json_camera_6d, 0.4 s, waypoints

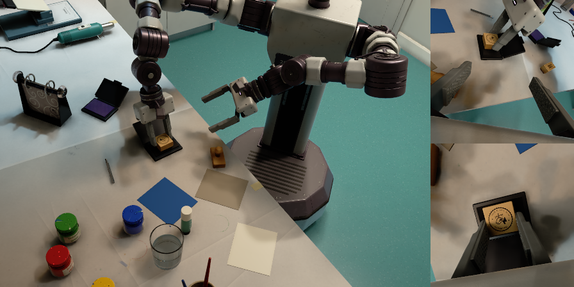R -160 -7 1318, 13 85 51, -80 39 -45, 42. L -16 -90 1314, -87 40 28, -20 -82 54, 104. Camera 1755, 7 -68 -73
{"right": {"position": [-0.160, -0.007, 1.318], "rotation": [0.582, 0.352, -0.734, -0.803, 0.391, -0.449], "gripper": 0.042}, "left": {"position": [-0.016, -0.090, 1.314], "rotation": [-0.449, -0.416, -0.791, -0.201, -0.816, 0.543], "gripper": 0.104}}

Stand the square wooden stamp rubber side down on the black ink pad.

{"right": {"position": [-0.161, -0.006, 1.318], "rotation": [0.581, 0.352, -0.734, -0.804, 0.391, -0.448], "gripper": 0.063}, "left": {"position": [-0.016, -0.090, 1.314], "rotation": [-0.449, -0.416, -0.791, -0.201, -0.816, 0.543], "gripper": 0.104}}
